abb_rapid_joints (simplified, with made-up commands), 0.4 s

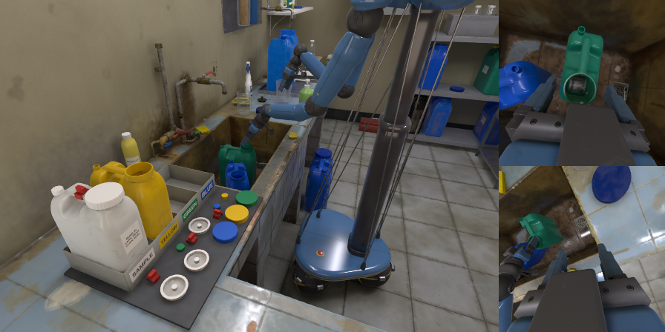R joints 12 1 126 5 -107 7, 471 -282 555, 36 1 -93, -27 -96 -11, 60. L joints -27 18 59 -20 -49 37, 595 11 327, 53 1 -85, 0 -100 -1, 94. Torso joints 826. Base. Camera 48 1307 1039, 32 -78 -53, -93 -37 -1
T_ROB_R: MoveAbsJ [12.5,1.3,126.5,5.3,-107.4,6.8], v10, fine, tool0;
T_ROB_R: g_MoveTo 60.2;
T_ROB_L: MoveAbsJ [-27.5,17.7,58.7,-19.5,-49.0,36.8], v10, fine, tool0;
T_ROB_L: g_MoveTo 94.0;
Set_torso [826.4];
Set_base [0.0,0.0,0.0];

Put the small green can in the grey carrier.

T_ROB_R: MoveAbsJ [12.1,1.2,126.6,5.1,-107.5,7.0], v10, fine, tool0;
T_ROB_L: MoveAbsJ [-27.4,17.9,57.5,-19.7,-47.8,37.2], v20, fine, tool0;
Set_base [0.0,0.7,0.0];
